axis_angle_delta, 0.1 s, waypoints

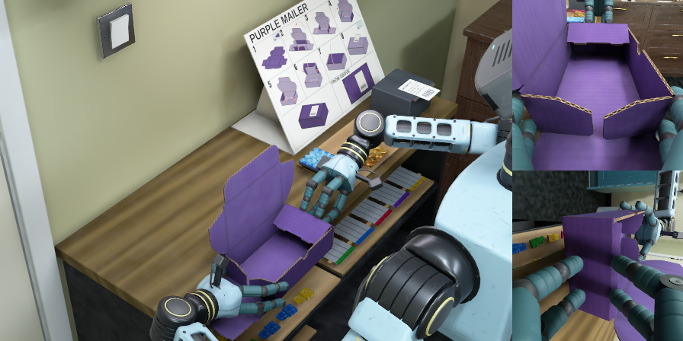R 464 -59 850, -9 89 -45, -5 45 89, 25, tips 19 -21 131, 19 20 131, -19 19 131, -19 -20 131. L 444 147 828, 9 -95 -29, -100 -10 1, 112, tips 18 69 129, 19 -71 129, -19 -69 130, -19 69 130. Base. Camera -275 907 1879, 54 -58 -61, -73 -69 1

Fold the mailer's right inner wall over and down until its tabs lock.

right position: -0.1 0.5 0.2; rotation: 0.99 0.14 -0.01 11.2; gripper: 3.6; thumb: 0.0 -0.3 0.0; index: 0.0 1.0 0.1; middle: 0.0 0.9 0.1; ring: 0.0 -0.4 0.0
left position: 0.0 -0.2 0.0; rotation: 0.31 -0.54 -0.78 0.5; gripper: 10.7; thumb: 0.1 -0.3 0.2; index: 0.0 1.3 0.5; middle: 0.0 0.0 -0.1; ring: 0.0 0.0 0.0
base: 0.0 0.1 0.0
